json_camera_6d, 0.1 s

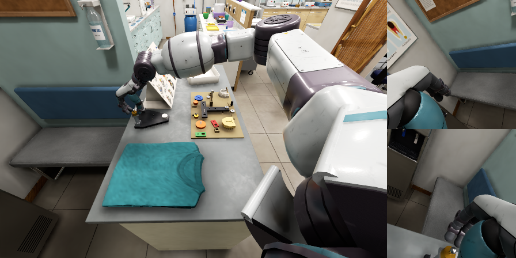R -297 -92 727, 0 69 72, -97 -17 17, 34, tips 21 31 153, 34 85 155, 9 85 155. L -562 -76 217, 0 70 72, 73 49 -48, 119, tips 22 14 152, 30 -130 154, 6 -130 154. Base. Head -47 45. Camera 568, 0 -70 -71
{"right": {"position": [-0.297, -0.092, 0.727], "rotation": [-0.244, 0.701, -0.670, -0.970, -0.174, 0.171], "gripper": 0.034, "thumb": [0.021, 0.031, 0.153], "index": [0.034, 0.085, 0.155], "middle": [0.009, 0.085, 0.155]}, "left": {"position": [-0.562, -0.076, 0.217], "rotation": [0.685, -0.520, 0.511, 0.729, 0.492, -0.476], "gripper": 0.119, "thumb": [0.022, 0.014, 0.152], "index": [0.030, -0.130, 0.154], "middle": [0.006, -0.130, 0.154]}, "base": [0.000, 0.000, 0.000], "head": [-0.818, 0.794]}

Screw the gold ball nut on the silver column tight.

{"right": {"position": [-0.297, -0.093, 0.728], "rotation": [0.014, 0.716, -0.698, -1.000, 0.007, -0.013], "gripper": 0.034, "thumb": [0.021, 0.031, 0.153], "index": [0.033, 0.085, 0.155], "middle": [0.009, 0.085, 0.155]}, "left": {"position": [-0.562, -0.076, 0.217], "rotation": [0.684, -0.520, 0.511, 0.729, 0.492, -0.476], "gripper": 0.119, "thumb": [0.022, 0.014, 0.152], "index": [0.030, -0.130, 0.154], "middle": [0.006, -0.130, 0.154]}, "base": [0.000, 0.000, 0.000], "head": [-0.817, 0.793]}
